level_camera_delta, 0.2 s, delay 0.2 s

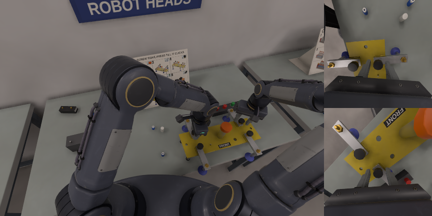R 393 630 381, 0 100 0, -94 0 35, 44. L 152 630 318, 0 100 0, -9 0 100, 42. Base. Head 1 54. Camera 1596, 0 81 59, 100 0 0

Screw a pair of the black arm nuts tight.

R500500501500500500460 L500500500501500500460 B500500500
